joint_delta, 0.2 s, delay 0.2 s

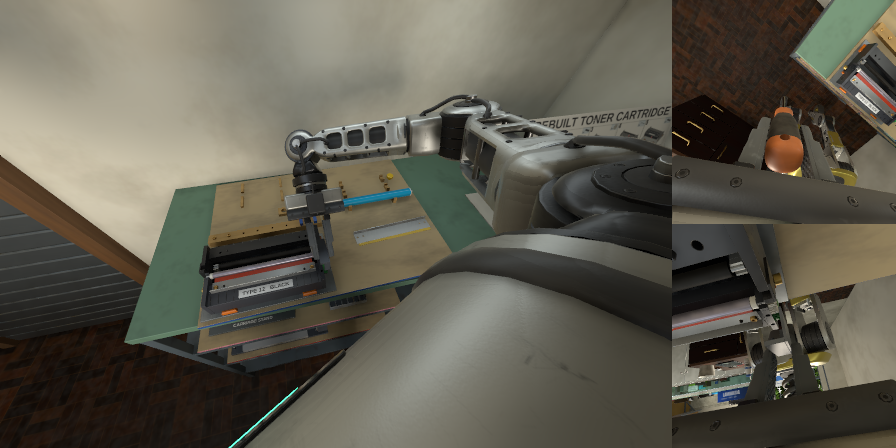R joints 68 48 -86 95 -59 96 -111, 306 -172 114, -70 31 -64, -40 -91 0, 19. L joints 122 61 -88 116 -62 110 -120, 336 250 370, 0 0 -100, 0 -100 0, 33. Torso joints 475. Base. Head -38 51. Camera 100 -46 502, 50 -38 -78, -61 -79 0

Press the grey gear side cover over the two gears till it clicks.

R481488493482484488484482 L500500500500500500500467 B500500500
